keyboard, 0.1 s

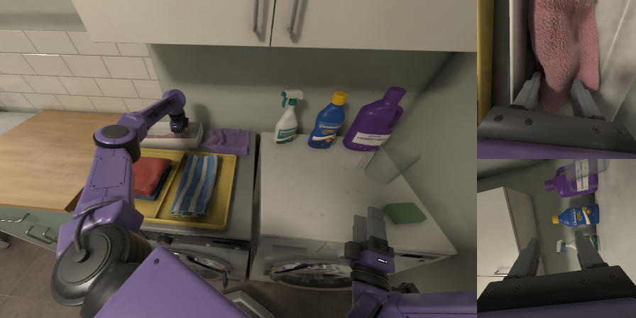R 332 422 199, 35 -17 92, 6 99 16, 59. L -289 546 680, -11 99 7, 1 -7 100, 52. Base. Head 32 46. Camera 572, 0 72 69, 100 0 0

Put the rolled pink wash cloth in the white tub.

L> s1 k1 x3
